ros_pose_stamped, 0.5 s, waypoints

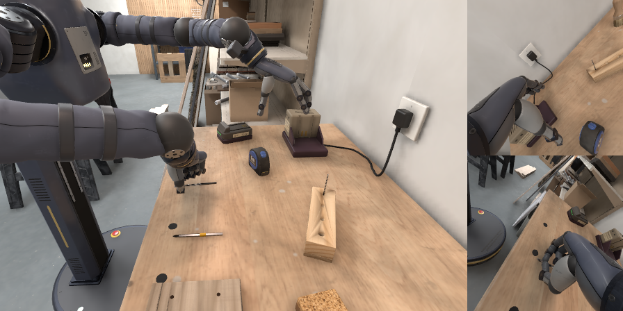R 403 -302 915, -3 5 -100, 6 100 5, 0, tips 17 39 106, 20 51 108, 6 44 66, -10 40 58, -22 40 53. L 658 -165 1051, 14 -4 -99, -95 29 -14, 96, tips 15 12 123, 21 -106 124, 4 -106 125, -13 -107 122, -28 -104 102. Camera 498 -781 1269, 4 87 -49, 100 -5 -1
right_pose: {position: {x: 0.4027, y: -0.3020, z: 0.9145}, orientation: {x: -0.027, y: -0.999, z: -0.024, w: 0.014}}
right_gripper: {position: 0.0000}
right_thumb: {thumb_x: 0.0167, thumb_y: 0.0387, thumb_z: 0.1062}
right_index: {index_x: 0.0195, index_y: 0.0508, index_z: 0.1080}
right_middle: {middle_x: 0.0063, middle_y: 0.0437, middle_z: 0.0656}
right_ring: {ring_x: -0.0097, ring_y: 0.0404, ring_z: 0.0585}
right_little: {little_x: -0.0215, little_y: 0.0404, little_z: 0.0532}
left_pose: {position: {x: 0.6585, y: -0.1649, z: 1.0509}, orientation: {x: -0.595, y: 0.801, z: -0.056, w: 0.043}}
left_gripper: {position: 0.0960}
left_thumb: {thumb_x: 0.0150, thumb_y: 0.0120, thumb_z: 0.1231}
left_index: {index_x: 0.0211, index_y: -0.1057, index_z: 0.1242}
left_middle: {middle_x: 0.0040, middle_y: -0.1062, middle_z: 0.1253}
left_ring: {ring_x: -0.0125, ring_y: -0.1069, ring_z: 0.1215}
left_little: {little_x: -0.0281, little_y: -0.1044, little_z: 0.1022}

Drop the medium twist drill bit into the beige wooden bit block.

right_pose: {position: {x: 0.4715, y: -0.3257, z: 0.9645}, orientation: {x: -0.202, y: -0.950, z: -0.205, w: 0.120}}
right_thumb: {thumb_x: 0.0199, thumb_y: 0.0536, thumb_z: 0.0970}
right_index: {index_x: 0.0223, index_y: 0.0364, index_z: 0.0970}
right_middle: {middle_x: 0.0062, middle_y: 0.0437, middle_z: 0.0645}
right_ring: {ring_x: -0.0102, ring_y: 0.0425, ring_z: 0.0558}
right_little: {little_x: -0.0213, little_y: 0.0408, little_z: 0.0525}
left_pose: {position: {x: 0.6585, y: -0.1648, z: 1.0508}, orientation: {x: -0.595, y: 0.801, z: -0.056, w: 0.043}}
left_thumb: {thumb_x: 0.0150, thumb_y: 0.0119, thumb_z: 0.1231}
